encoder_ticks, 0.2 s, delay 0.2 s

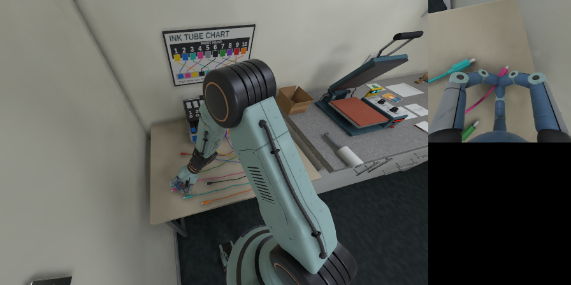R joints -20 39 122 -98 -36 83, 345 293 876, -10 61 -79, 80 52 30, 2, tips 0 -10 132, 5 3 130, -9 6 132. Torso joints 310. Base. Head -14 52. Camera 43 191 1556, 60 -15 -78, -25 -97 0
1821,2495,3437,933,1640,2997,2,0,-10,132,5,3,130,-9,6,132,310,0,0,2048,1884,2634

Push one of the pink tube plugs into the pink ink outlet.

1837,2493,3443,924,1635,2989,0,0,-3,128,-1,-1,126,0,0,125,310,0,0,2048,1884,2634
